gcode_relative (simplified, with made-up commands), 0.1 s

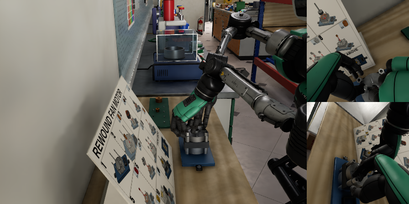R 434 -34 952, 15 13 -98, 39 90 18, 18, tips 15 30 124, 24 64 126, 6 62 125, -10 40 66, -21 39 59. L 494 28 953, -13 -15 -98, -98 -11 15, 18, tips 15 -31 124, 24 -63 126, 6 -64 125, -10 -40 64, -21 -39 58. Base. Camera 573 762 1363, 3 -92 -39, -100 -2 -3

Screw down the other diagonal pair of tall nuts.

T1 G91 G1 X-0.1 Y-0.1 Z0.6 A-0.2 B-0.3 C4.1 S18.9
T2 G91 G1 X0.9 Y-0.7 Z0.0 A0.8 B0.5 C3.9 S17.4
